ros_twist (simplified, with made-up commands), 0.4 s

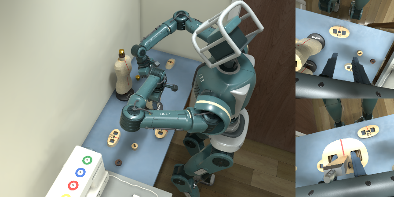R 391 -99 242, -41 0 -91, 1 100 0, 29. L 315 76 287, 0 -1 -100, 1 100 -1, 36. Base. Camera 14 1032 1567, 21 -59 -78, -94 -34 0

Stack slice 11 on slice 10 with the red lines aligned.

right_twist: {linear: {x: 0.000, y: 0.000, z: 0.000}, angular: {x: 0.00, y: 0.00, z: 0.00}}
right_gripper: {position: 0.041}
left_twist: {linear: {x: 0.000, y: 0.000, z: 0.000}, angular: {x: 0.00, y: 0.00, z: 0.00}}
left_gripper: {position: 0.036}
cmd_vel: {linear: {x: 0.000, y: 0.000}, angular: {z: 0.000}}
